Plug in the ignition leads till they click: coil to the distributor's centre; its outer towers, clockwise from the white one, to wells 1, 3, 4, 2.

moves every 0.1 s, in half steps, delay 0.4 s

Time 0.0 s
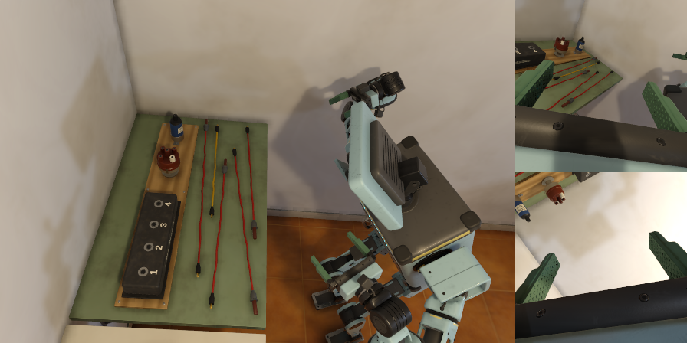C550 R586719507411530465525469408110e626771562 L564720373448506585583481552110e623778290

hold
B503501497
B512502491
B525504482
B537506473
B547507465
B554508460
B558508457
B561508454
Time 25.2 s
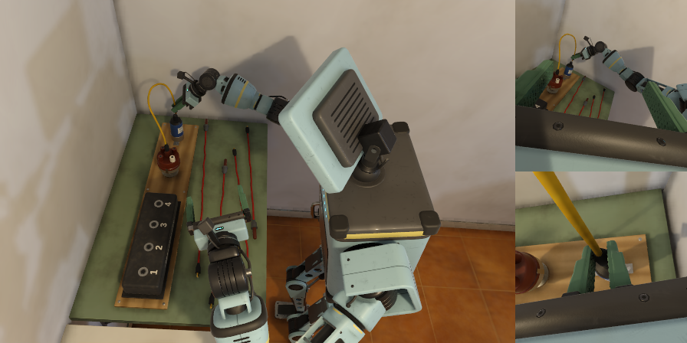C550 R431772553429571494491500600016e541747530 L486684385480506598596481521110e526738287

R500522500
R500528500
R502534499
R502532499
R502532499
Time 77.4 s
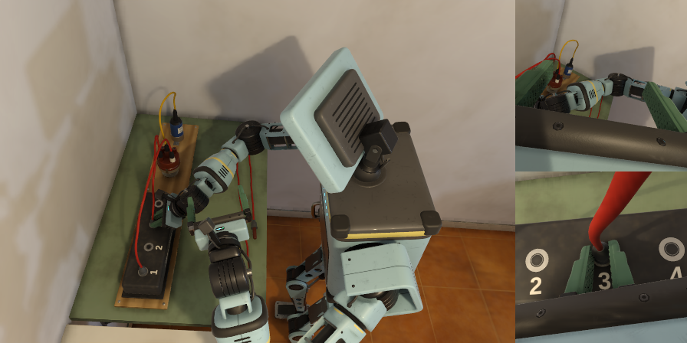C550 R431793427431572500493492599020e512744490 L487684385480506598596481521110e526738287

R503498498500500500500
R512498500e501494509
R525496503e503494517
R547490509505498501500e509496530
R566490523513496502500e516498542
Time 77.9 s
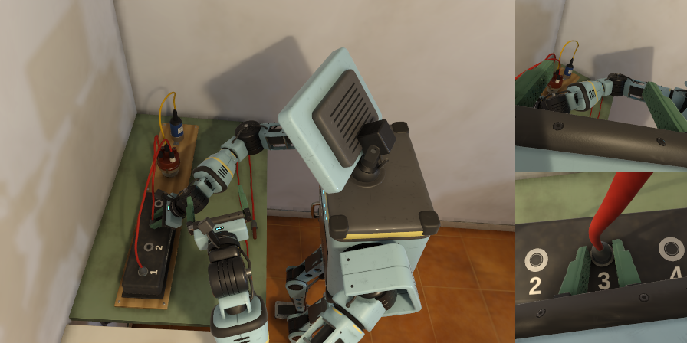C550 R431793427431573500492492599029e511744490 L487684385480506598596481521110e526738287

R568496555524494502500e520492556
R563500586537490503500e525484564
R558506607548488502500e528478570
R556506620555486497500e531474567
R559510625559486493500e533474566
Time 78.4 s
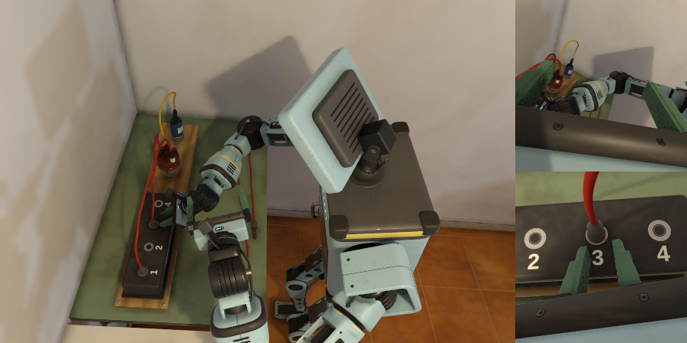C550 R441791430431572503491488599029e513743497 L487684385480506598596481520110e526738287

R558508624557488489500e535472561
R558508624555490483500e537472557
R559506625555492479500e539472553
R561508624554492474500e542474550
R561508624553492468500e545474548
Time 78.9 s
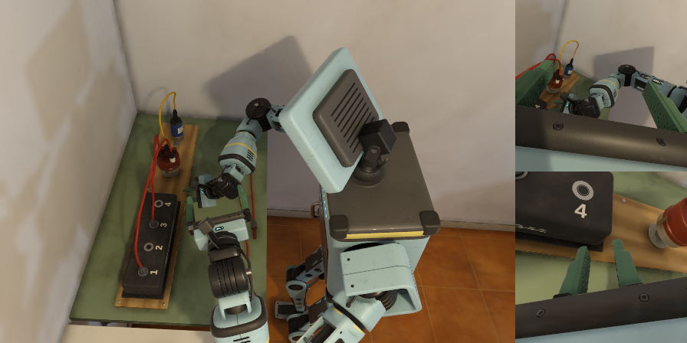C550 R457792459429565525479447582029e521736516 L487684385480506598596481520110e526738287

R560508623548494464500e549472545
R563510623545494459500e553472545
R564510621540494455500e555472544
R564510621535494450500
R564510618530494449500
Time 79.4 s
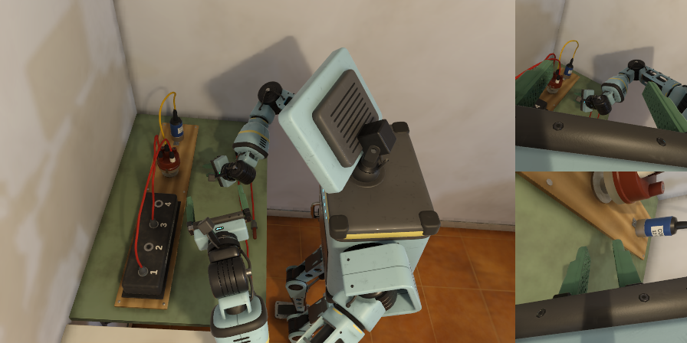C550 R473794493438560550458420543029e533729531 L487684385480506598596481520110e526738287

R564508618526492447500
R566510617521492445500
R567510618517492443500
R565510615512490443500
R561512608507490446500
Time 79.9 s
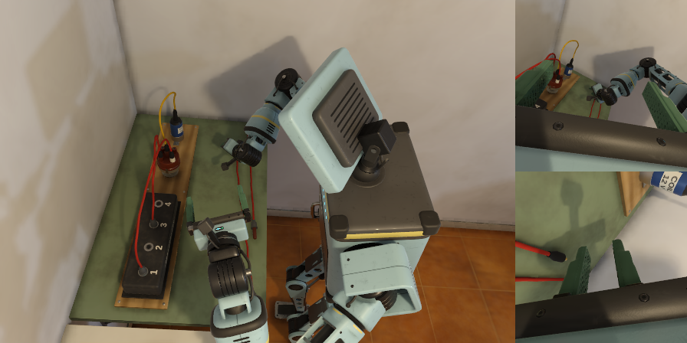C550 R490796526459560569424436511029e549722543 L486684385480506598596481521110e526738287

R550520591504492453500
R535528570502494464500
R519528542501496478500
R506520517499498491500
R500510504
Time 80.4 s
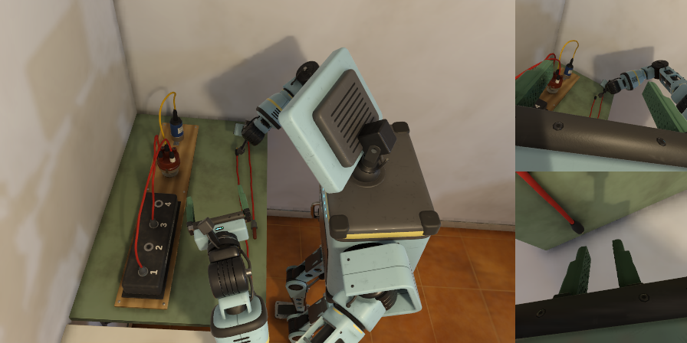C550 R507799558485564575402482495029e569718550 L487684385480506598596481520110e526738287

hold
hold
hold
R499512503503500501500
R499524505
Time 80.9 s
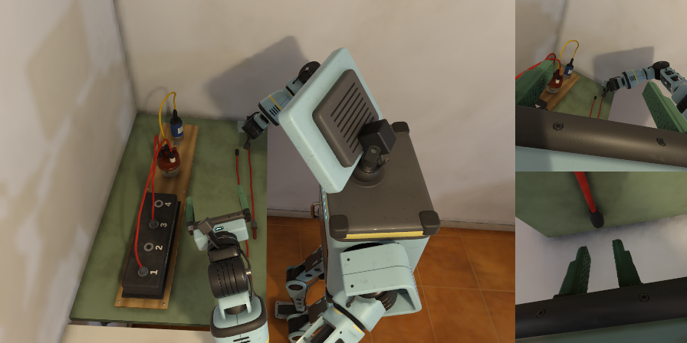C550 R512805569494566575400501492029e570719550 L486684385480506598596481521110e526738287

R498532508
R497538511501500502500
R498538513
R500530512
R499522510500500500500
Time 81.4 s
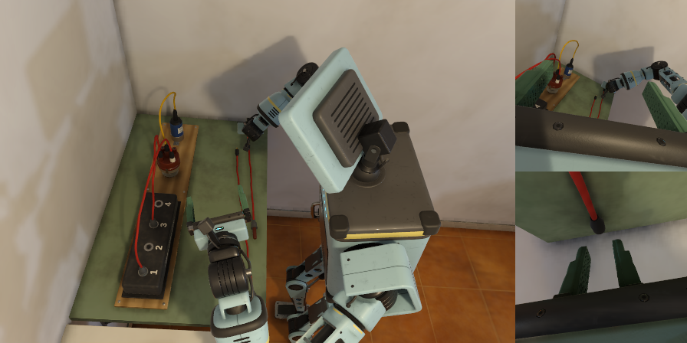C550 R512809570494565576400500492029e568720550 L486684385480506598596481521110e526738287

R500516507
R499510503
R501506502500500500472
hold
hold
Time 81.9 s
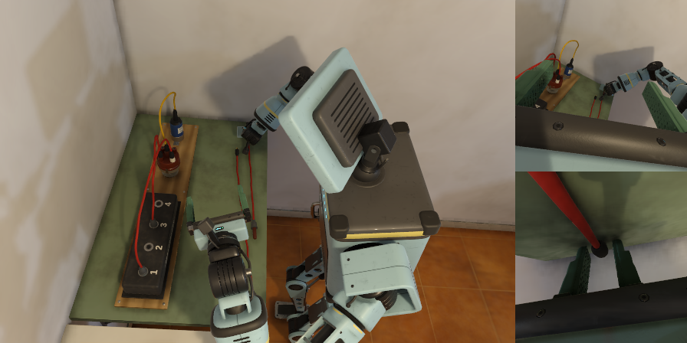C550 R512817573494564576400500492028e563723548 L486684385480506598596481521110e526738287

hold
hold
hold
R497484499499500503500
R491460496500498507500
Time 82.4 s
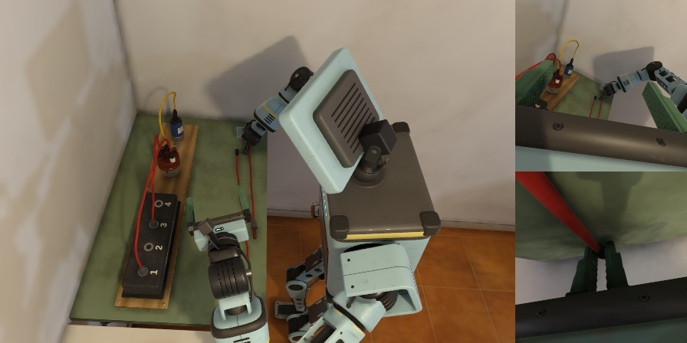C550 R512817573494564577400500492011e562723548 L487684384480506598596481521110e526738287

R475426489498496520500
R461400482496494533500
R447388474493492542500
R437388470490492548500
R432388469483492550500
R431386467478490548500
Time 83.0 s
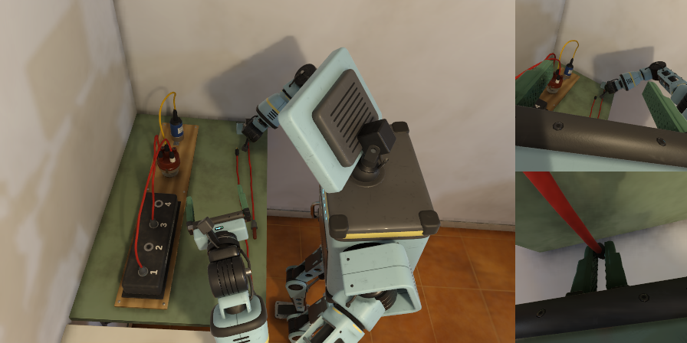C550 R509808572488564576401492491011e568720550 L486684385480506598596481520110e526738287

R432384464471488545500
R433384463468488543500
R433386463463488539500
R434388465459488532500
R436386464454490528500
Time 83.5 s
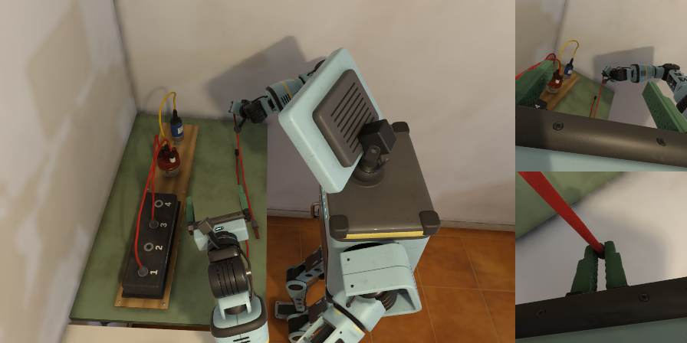C550 R492777563455561565415449489011e585715552 L486684385480506598596481520110e526738287

R437388461451490523500
R438400460449490517500
R445420459448490510500
R454474455447488504500
R464536452446490500500
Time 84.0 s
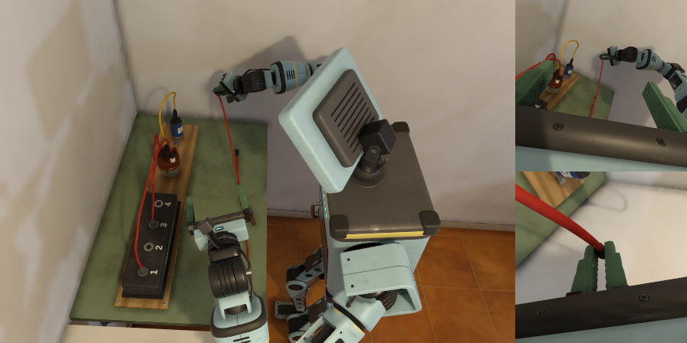C550 R474745553429560536437422506010e588713552 L486684385480506598596481520110e526738287

R473586448446492493500
R481616446447490483500
R484626447451492476500e457504495
R482626448455494471500e440504490
R473612451460496468500
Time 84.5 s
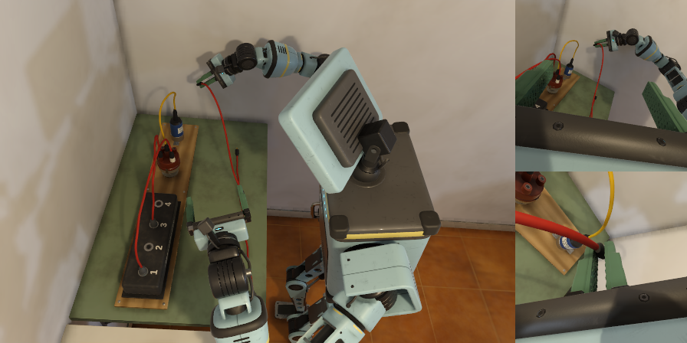C550 R460732540423563498441429539010e578711552 L486684385480506598596481521110e526738287

R464600456466496467500
R444564469476498472500
R429532480484498477500
R425516480488498479500
R425510473492500484500
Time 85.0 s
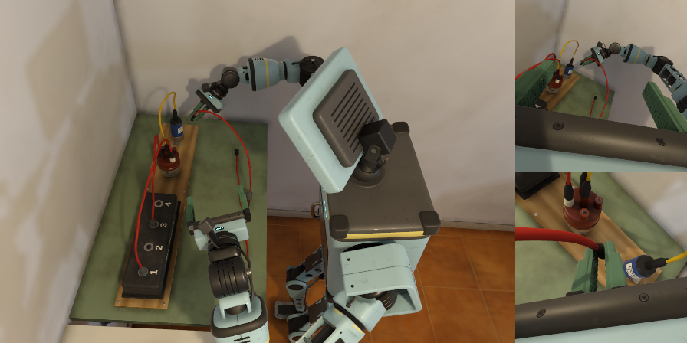C550 R454764526440571463426468559010e564713549 L487684385480506598596481521110e526738287

R432508464496502489500e410508428
R445508456498502492500e432504438
R463504459
R478506471501500497500
R485500483499500498500
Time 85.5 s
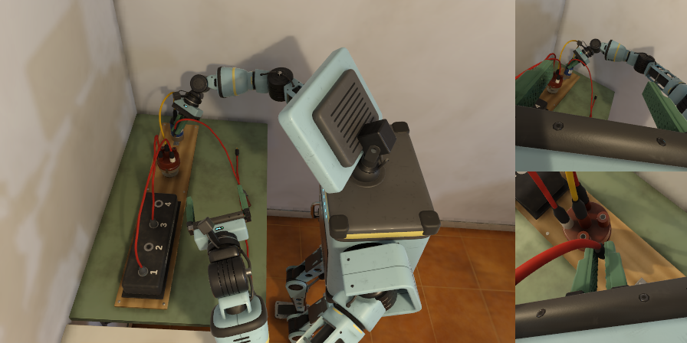C550 R436774518457575449420495560010e534719534 L486684385480506598596481521110e526738287

hold
hold
hold
hold
hold
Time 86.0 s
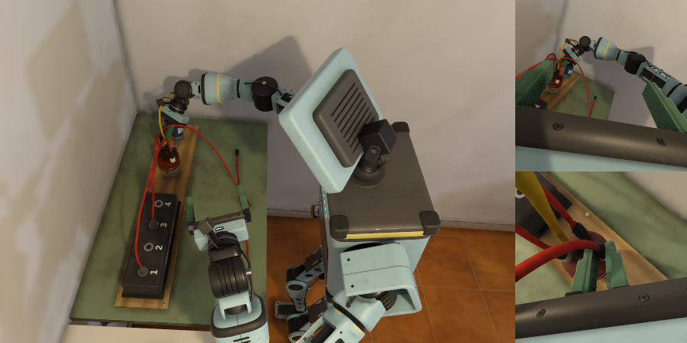C550 R426776509460576448420500561012e523720522 L487684385480506598596481521110e526738287

hold
hold
hold
hold
hold
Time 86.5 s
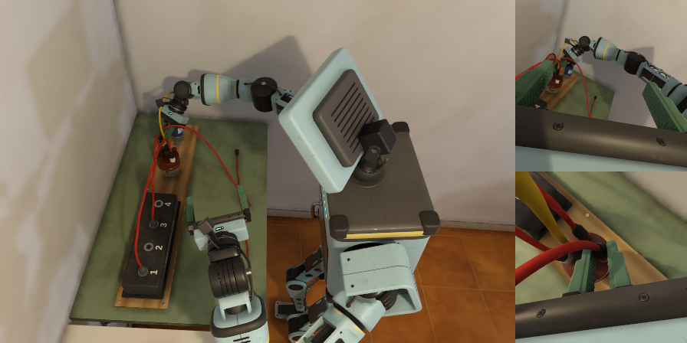C550 R426776509460576448420500561016e522720522 L486684385480506598596481521110e526738287

hold
hold
hold
R501506497502500496500
R502512496506500494500
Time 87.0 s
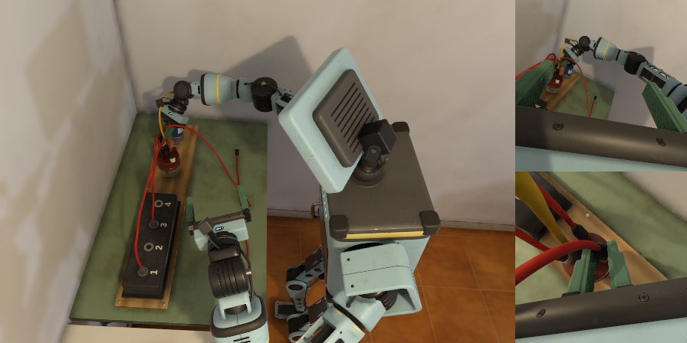C550 R426776509460576448420500561016e522720522 L486684385480506598596481521110e526738287

R502512496506500494500
R501510497
R500512500
R500514500
R500518500
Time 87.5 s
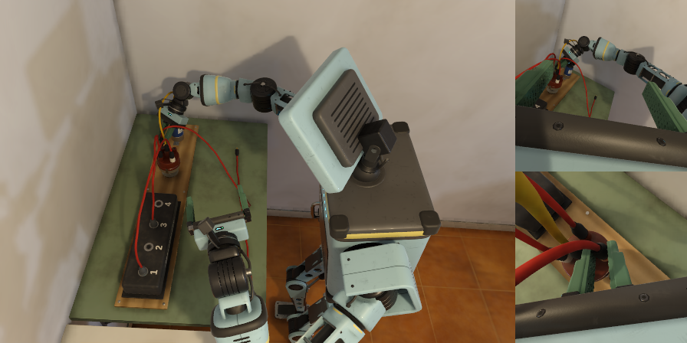C550 R426778508462578450420500561016e522720521 L486684385480506598596481521110e526738287

R500526500
R500536500
R501538502
R503528501
hold
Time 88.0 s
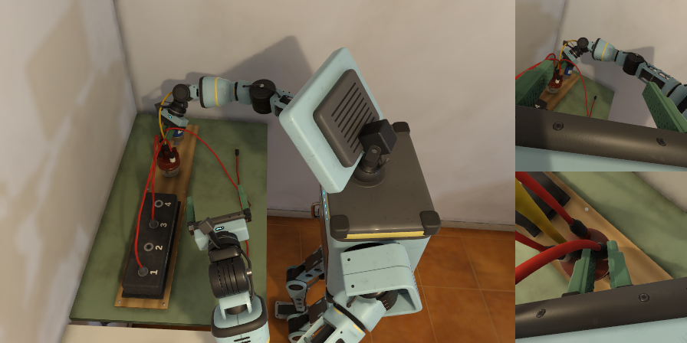C550 R427780508462578450421500561016e521721520 L487684385480506598596481520110e526738287

hold
hold
R501510502502500499500
R500502500500500500510
R500500500500500500506
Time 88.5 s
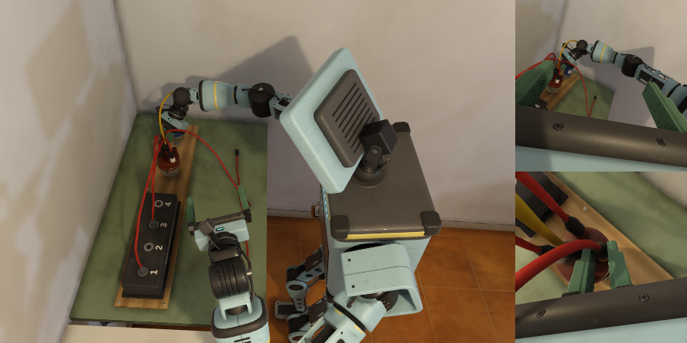C550 R426783508462577450421500561016e520724519 L487684384480506598596481521110e526738287

hold
hold
R503498501
R505500509
R512498516
R525494529499502498500
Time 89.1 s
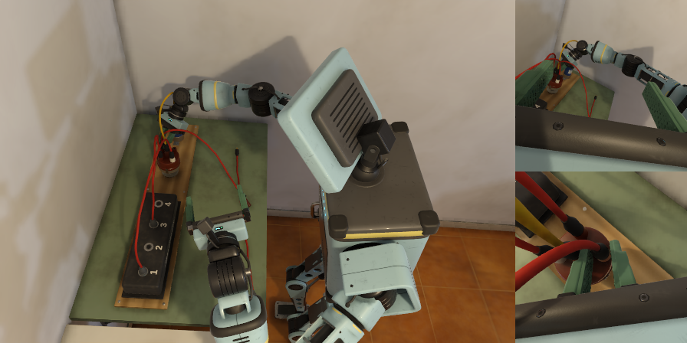C550 R426783508461577450421500561022e521724520 L486684385480506598596481521110e526738287

R535490539496502498500
R543490544492504495500e534486538
R552492539487508489500
R567492525477516481500
R580492512467522473500
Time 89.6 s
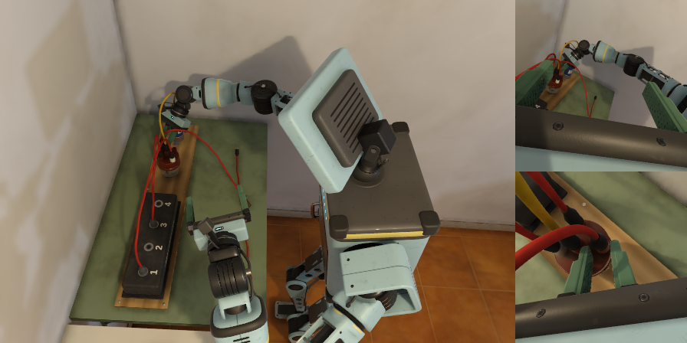C550 R429782511461577450421501562022e524723523 L486684385480506598596481521110e526738287

R587494501463524466500
R590494490462526460515
R588496479463524455500e554490531
R588498472466522451500e548486525
R587498466469522449500
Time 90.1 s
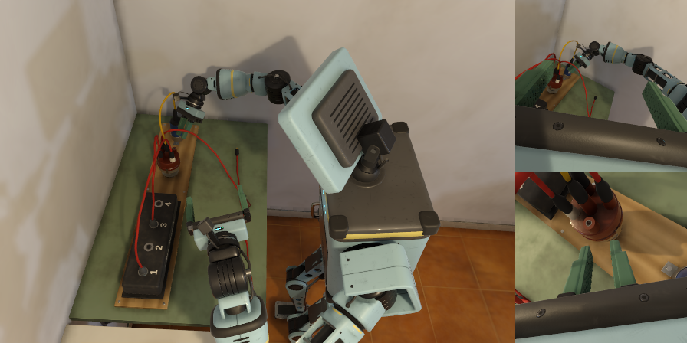C550 R445780520466573441431522568022e537720536 L486684385480506598596481520110e526738287

R587498466474520446500
R586498469478518443500
R586498469481518441500
R586500469487518440500
R585498470492516440500
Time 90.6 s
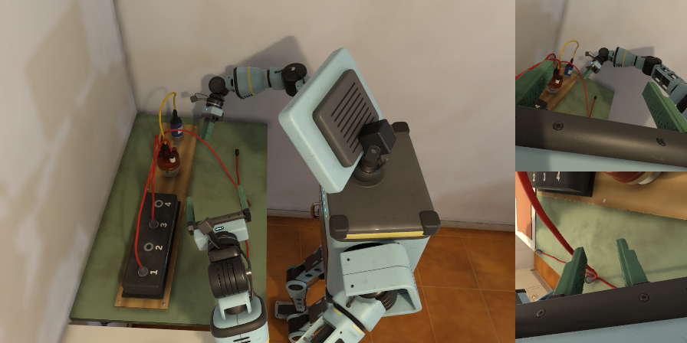C550 R470778515480564426467567566037e553718545 L486684385480506598596481520110e526738287

R585498470496514439500
R582502469500514439500
R567510469504516441500
R549524466509516441500
R520546455513514441500e456502489
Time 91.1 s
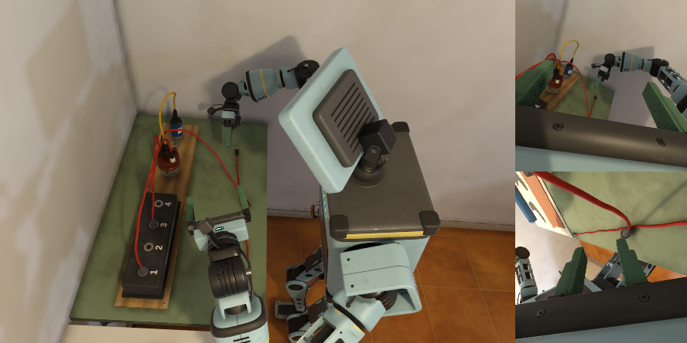C550 R493777507500558419520580557037e565717549 L486684385480506598596481520110e526738287

R494564448517514443500e419508479
R477572446522514444500
R478578448525514448500
R484570454522514459500e429534464
R493562462517510471500
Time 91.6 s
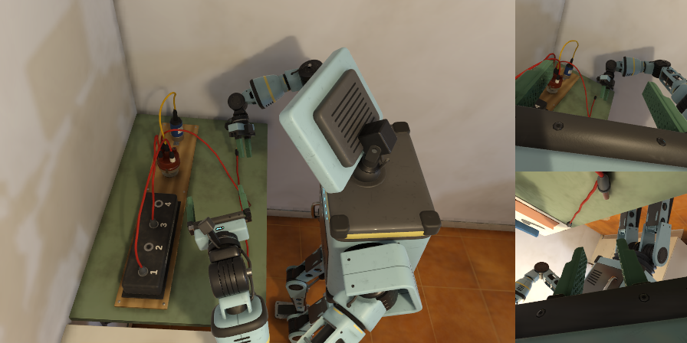C550 R510783497522557421567550555037e566717549 L487684385480506598596481520110e526738287

R499544475511506484500
R500526488505504492500
R502512496
hold
hold
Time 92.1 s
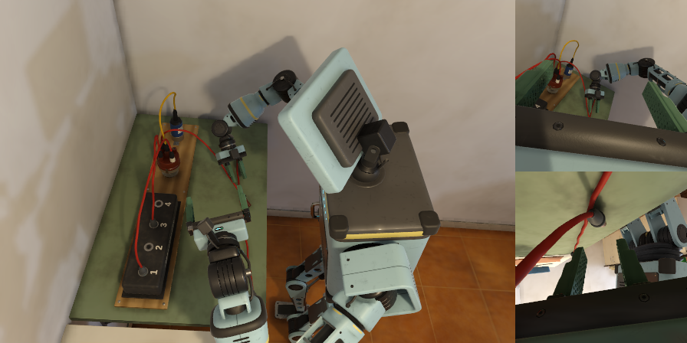C550 R505802483539559429586504551037e544724540 L486684385480506598596481521110e526738287

hold
R501506495508496505500
R503512486514492508500
R506518482517492509500
R507524481517492509500
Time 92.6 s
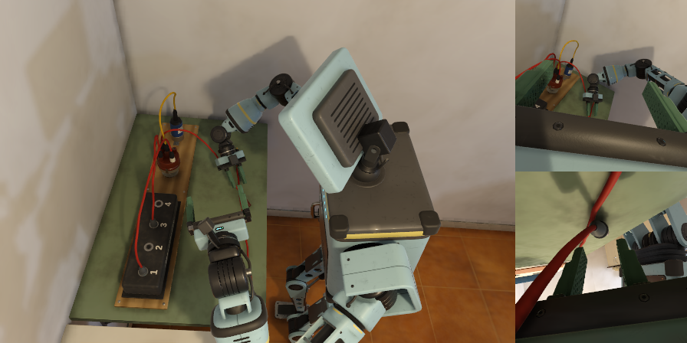C550 R505806482540559430587500550037e542726538 L487684385480506598596481521110e526738287

R507528484
R505528490
R506522494501500502500
R504514495
R502508496500500500500
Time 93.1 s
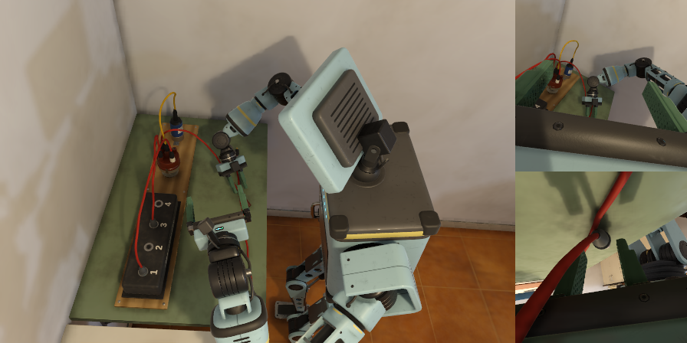C550 R507810478540570440583500555037e541725537 L486684385480506598596481520110e526738287

hold
hold
R500500500500500500463
hold
hold
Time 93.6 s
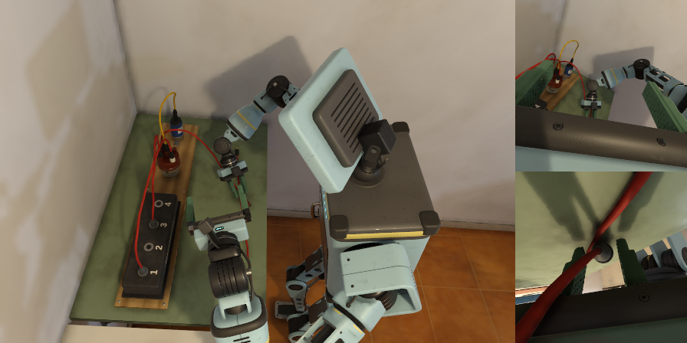C550 R508815476539570441583500555037e539727536 L487684385480506598596481521110e526738287

hold
hold
hold
R497484499498500501500
R491464496497498507500
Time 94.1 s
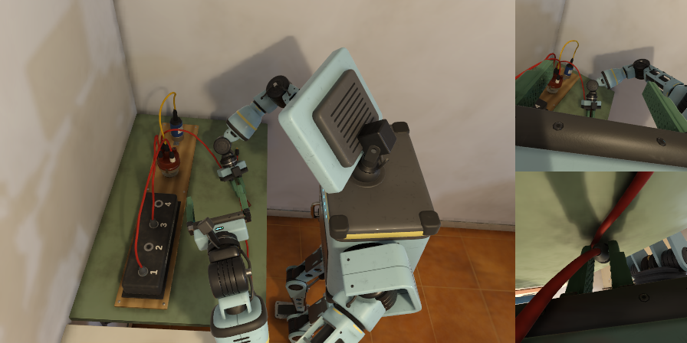C550 R508815476539570441583500555018e539727536 L486684385480506598596481521110e526738287

R469442488493496519500e509470511
R447428478488494531500
R425422468485490544500
R411424465485488556500
R406428464490486560500
R407430465496486559500e490478495
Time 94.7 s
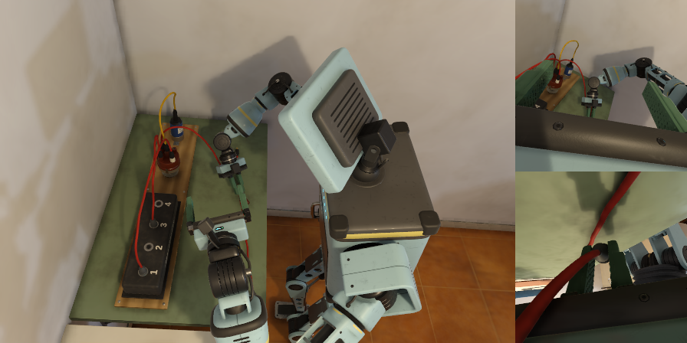C550 R505807475535571439582507556018e541723538 L486684385480506598596481520110e526738287

R414442466501486560500e486478492
R422458472508484560500e486482492
R434476479515484559500
R440486482520484556500
R443490483527484552500
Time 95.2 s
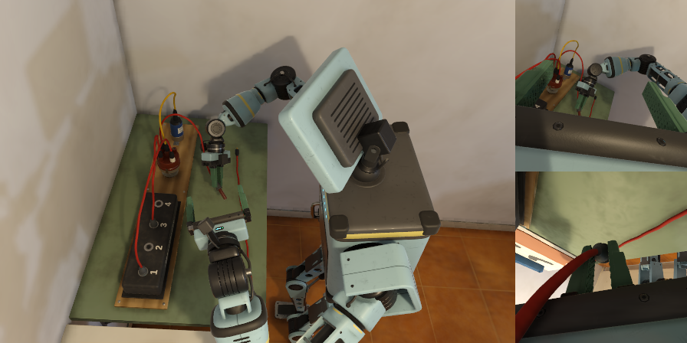C550 R482787466506574433560551562018e541718538 L487684385480506598596481520110e526738287

R445490482533482550500
R445490482537480545500e465468472
R444492485542480542500e459466464
R443490488546480538500e456470459
R445488486547480532500e455474452
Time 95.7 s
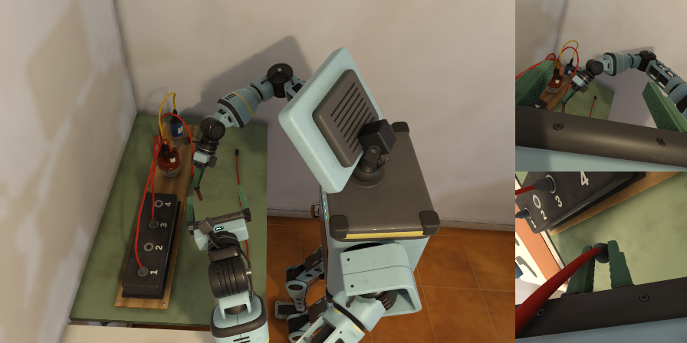C550 R463780459473578443516562577018e536713535 L487684385480506598596481521110e526738287

R445494486545484524500e455480448
R442492486537486519500e457484444
R444504485525492511500e461494447
R447506483512496504500
R462506488505498501500
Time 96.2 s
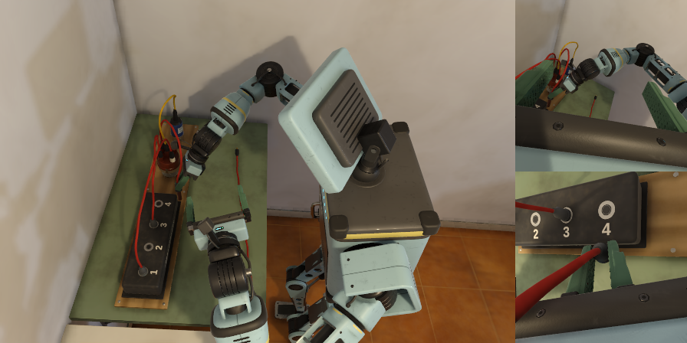C550 R448778455451581467480526594018e525706525 L486684385480506598596481521110e526738287

R476502491
R489500497
R497500499
hold
hold
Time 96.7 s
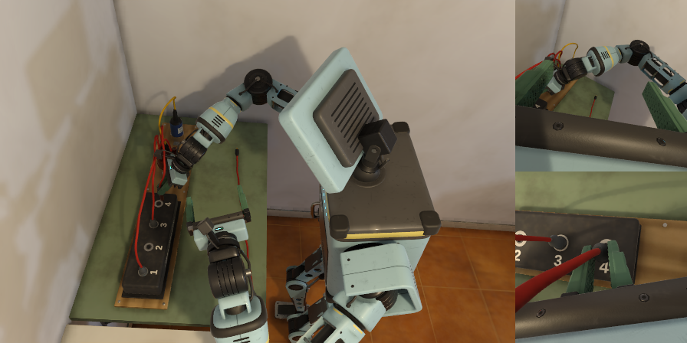C550 R434779450445581480471505596018e515705512 L486684385480506598596481521110e526738287

R493512497502500499500
R490522495502500496500
R492520495
R496512498
R500512500
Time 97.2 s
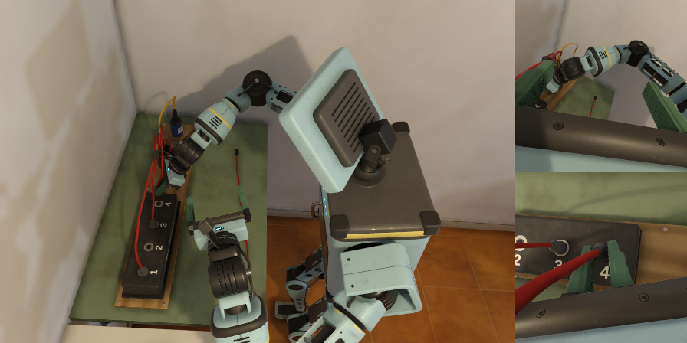C550 R432779450445581480471504596018e514705511 L486684385480506598596481521110e526738287

R501514502
R500524500
R500534500
R500542500e494518490
R500546500e494520490
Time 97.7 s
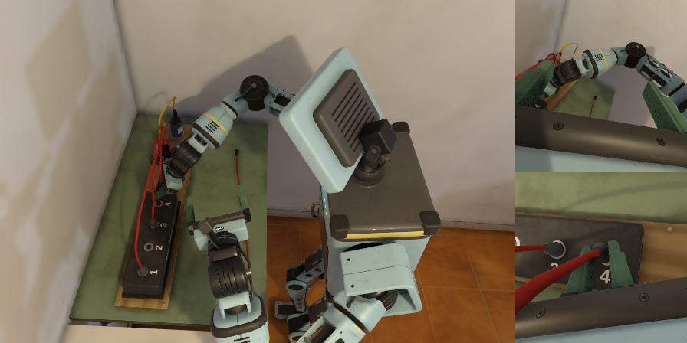C550 R431784449446582480471504596019e513708508 L487684385480506598596481521110e526738287

R500546500e494524490
R500554500
R500542500
R500528500
R500528500
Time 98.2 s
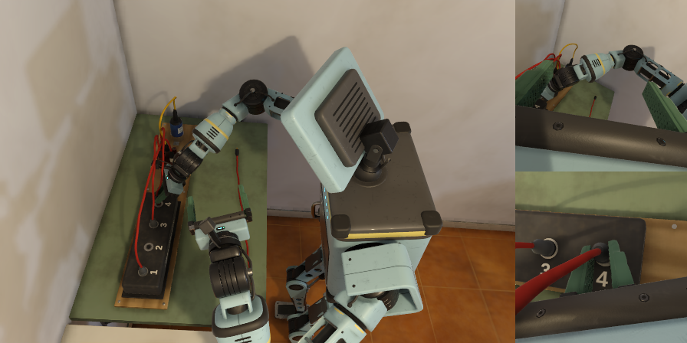C550 R431791449445581480471504596019e512711507 L487684385480506598596481520110e526738287

hold
hold
R500516500501500497500
R500504500500500500510
R500502500500500500509
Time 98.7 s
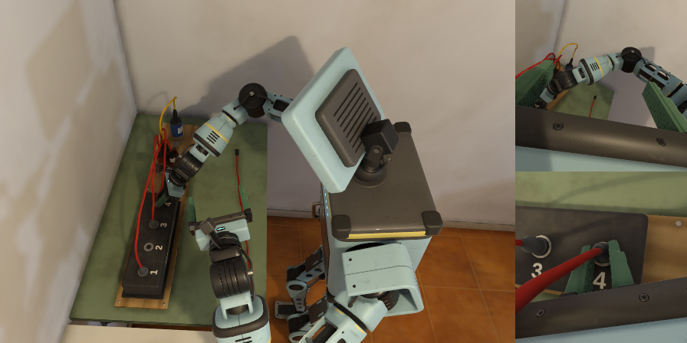C550 R431794449445581480471504596019e512714506 L487684385480506598596481520110e526738287

hold
hold
R502498499
R511498503
R524494509503500501500
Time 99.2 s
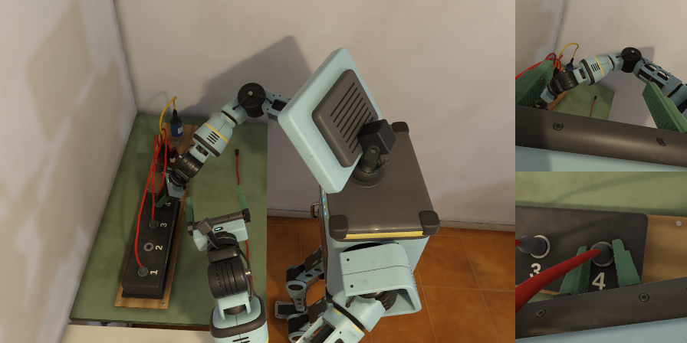C550 R431795449444581480471504596028e512715507 L486684385480506598596481521110e526738287

R545490520505500504500
R560490529509498506500e529484548
R562494544522492510500
R556500557535490516500
R551506565545488520500
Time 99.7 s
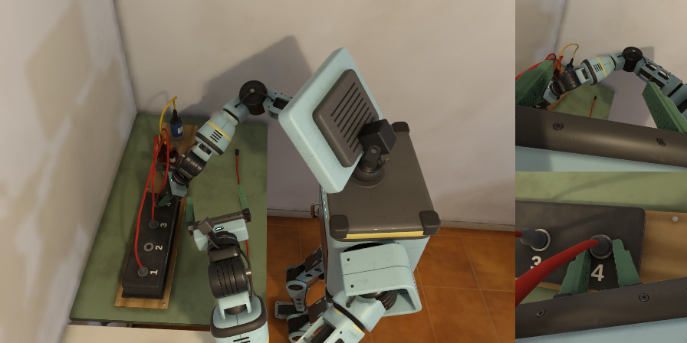C550 R434793450444581481471502596028e513714509 L486684385480506598596481521110e526738287

R550510570554488519500
R548508572559490513500e522522524
R550508570560492506500e521532523
R550510570559494497500e517526516
R549510569559496490500e511524510
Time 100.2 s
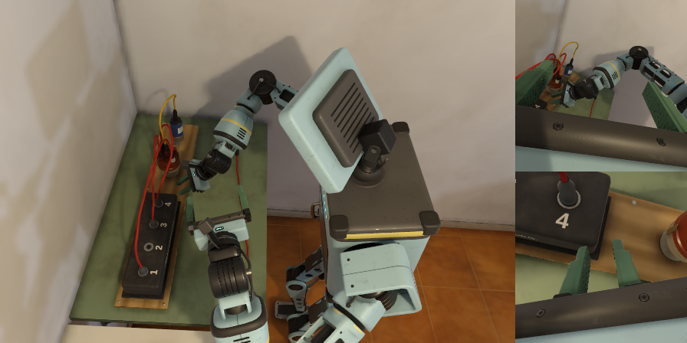C550 R450793465433575499465470589028e521711521 L487684385480506598596481520110e526738287

R549506566558498484500e505516504
R552510567557500477500e505518504
R550508568553500472500e505514501
R551510565551500464500e508516505
R553512564545502459500
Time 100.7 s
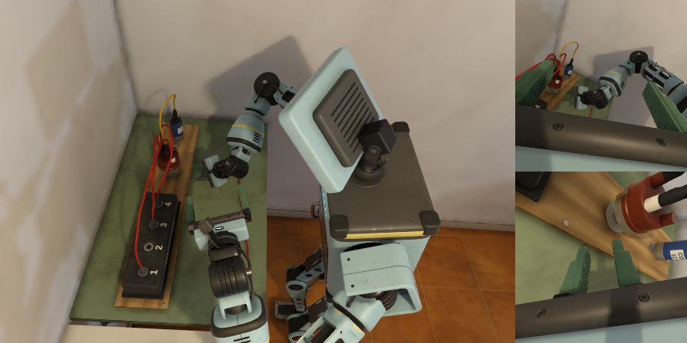C550 R464795485432565533459428556028e527717527 L487684385480506598596481521110e526738287

R553512561541502456500
R553508561537502452500
R553508561530502449500
R553508561523502446500
R554510558519504442500
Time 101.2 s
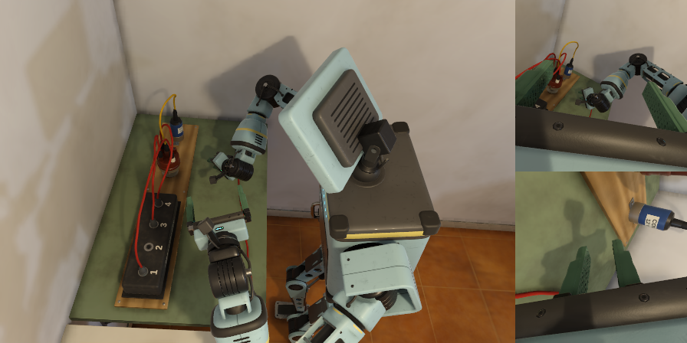C550 R478797503451560563435427519028e529721528 L486684385480506598596481521110e526738287

R553510557513504441500e507486508
R552512555508502444500e515494514
R543520549504502453500e521512515
R531528540502502464500e512518509
R517526527501500478500
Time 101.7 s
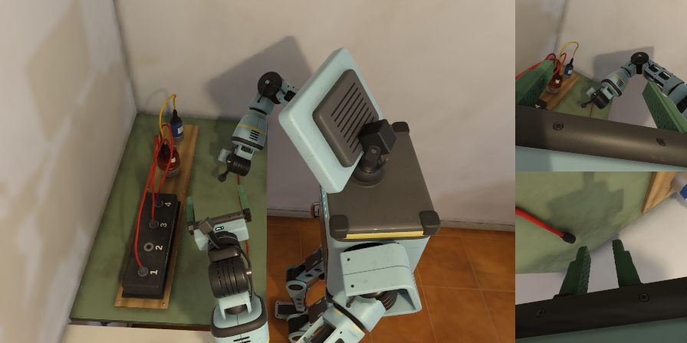C550 R492799520482560578406466504028e530719531 L487684385480506598596481521110e526738287

R505520511499500491500
R499510503
hold
hold
hold
